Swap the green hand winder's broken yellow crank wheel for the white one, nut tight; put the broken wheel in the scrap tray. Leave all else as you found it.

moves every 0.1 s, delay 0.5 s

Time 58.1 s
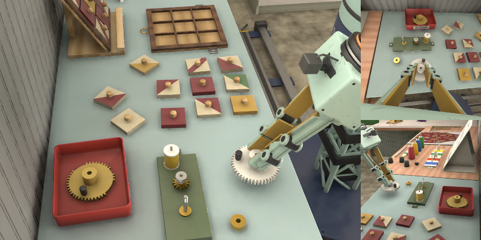C545 R538649380449586503505500600026e578458373

R462500476498481501500
R465501477498482500500
R470500481498485500500
R475501484499488501500
R482504488499491501500
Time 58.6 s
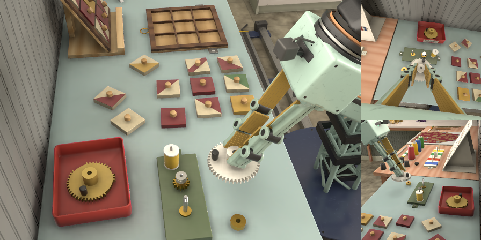C545 R524638371451587493484499599026e574447388

R488508492499494501500
R494508496499497501500
R499507498
R501504500
hold
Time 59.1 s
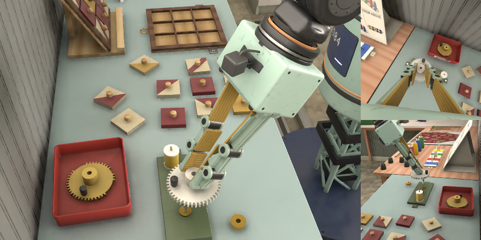C545 R507639361455587480458499591026e560449395

R500500500
hold
hold
R500502500499499500500
R500504500
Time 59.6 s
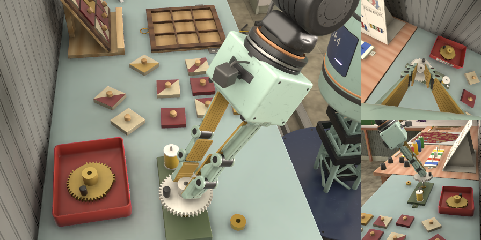C545 R505642359455586477454500589026e555452393

R500505500
R500505500
R500505500
R500506500
R500505500
R500505499
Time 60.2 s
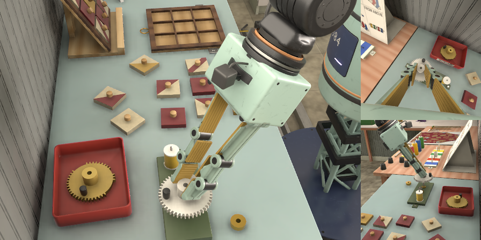C545 R505643359455586476453500588026e554453393

R501505500
R500506500
R500506500
R500505500
R500505499
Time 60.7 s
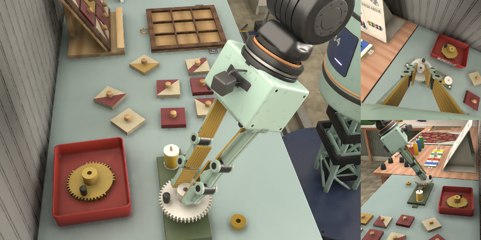C545 R505646359455586476453500588026e552456391

R500506500
R500506500
R500505500
R500505500
R500506500
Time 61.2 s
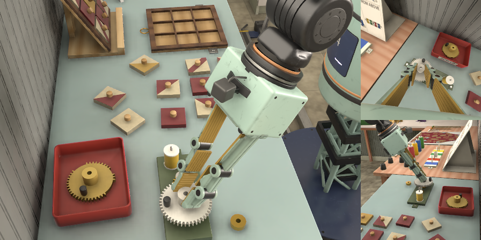C545 R505649359455586476453500588026e551458389

R500506500
R500505500
R500504500
R500504500
hold
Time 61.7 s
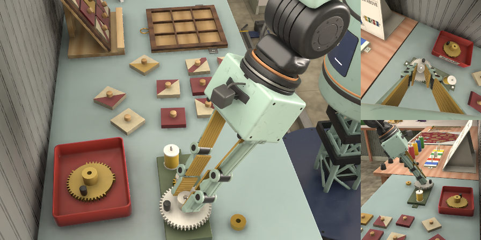C545 R505652359455586476453500588026e549461387

hold
R500500500
hold
hold
hold
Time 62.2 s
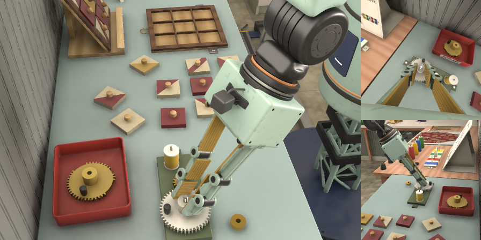C545 R505654359455586476453500588026e548464385

R500500500500500500518
hold
hold
hold
hold
hold
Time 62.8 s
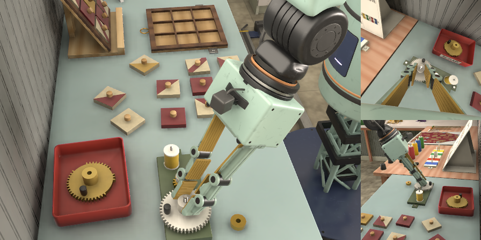C545 R505654359455586476453500588026e548464386

R500499500
R500495500
R500487500
R500476500
R502472499501497499500
R505477498502492497500
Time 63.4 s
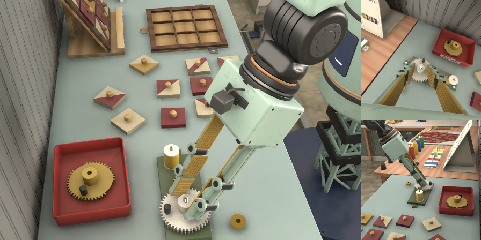C545 R505654359455586476453500588044e548464386

R507486498504487496500
R508494498505484495500
R509498497505483495500
R509500497505483495500
R510500497506483495500
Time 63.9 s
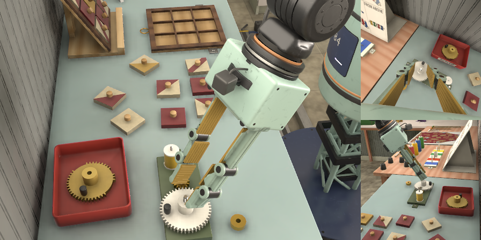C545 R506644359457587475450500587044e553455392

R509500498507483496500
R509500498507483497500
R509500497507483498500
R508500497507485498500
R507500497505490499500
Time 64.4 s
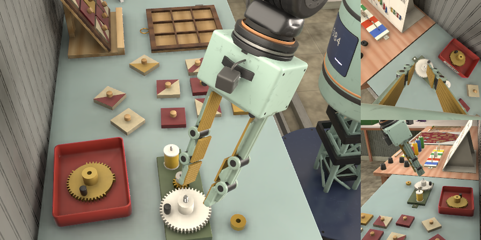C545 R511641357472592474427497568044e553449400

R505500498503494499500
R505501499503495500500
R503501499502495500500
hold
R501500500
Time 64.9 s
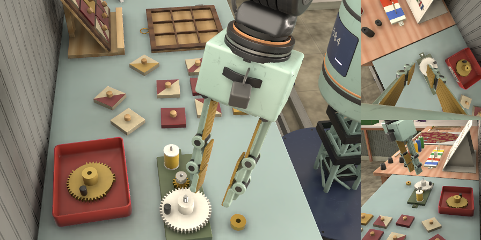C545 R515641356483596480410493542044e554448401

hold
hold
hold
hold
hold
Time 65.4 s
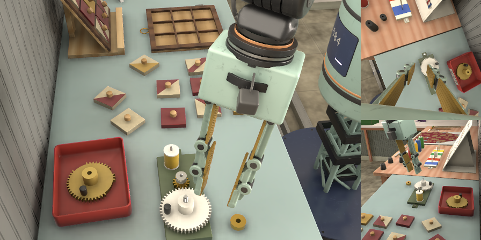C545 R516641356484597482407491535044e555448400

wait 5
R502500499502496500500
R506500498505490499500
R508500498506486497500
R508500498506485497500
R510500498507482496500
R510500496507482497500
R508501497506483497500
R508503498505483497500
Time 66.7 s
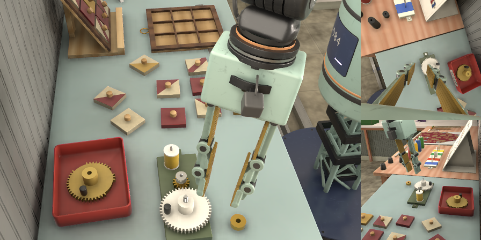C545 R518641355486598484404490528044e556448399

R508505498505483497500
R507507498504483497500
R506510498503482497500
R504514499502482498500
R502518500501483499500
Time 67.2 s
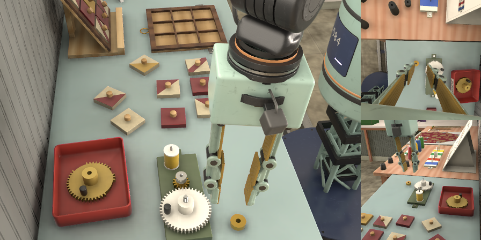C545 R522641354494600493400494496044e557449397

R501520500500485500500
R500517500500487500500
R500512500500490500500
R500508500500494501500
R500504500
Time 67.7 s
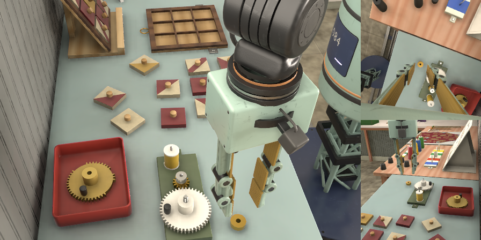C545 R526646353500600499407500463044e555454391

R500501500499499500500
hold
R500500501500500500500
hold
R500500500
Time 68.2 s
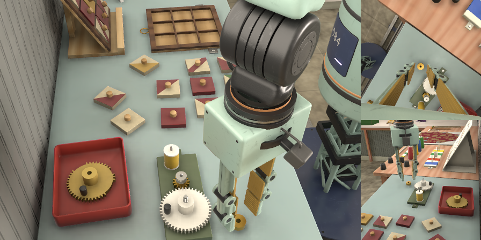C545 R526654353501600500418501443044e552460387

hold
R500502500500501500500
R500506500500502500500
R500510501500502500500
R500513501
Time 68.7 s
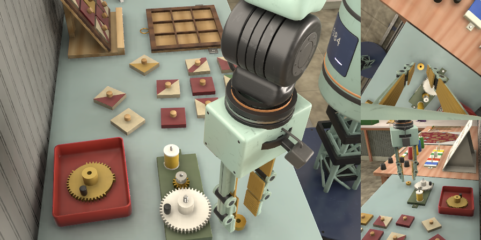C545 R526655353500600500418500443044e552460387

R500512500500501500500
R500508500
R500504500
hold
hold
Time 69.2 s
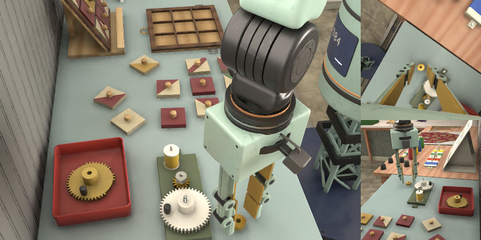C545 R526657353500600500417500444044e551462385

R500500500500500500476
R500500500
hold
hold
hold
hold
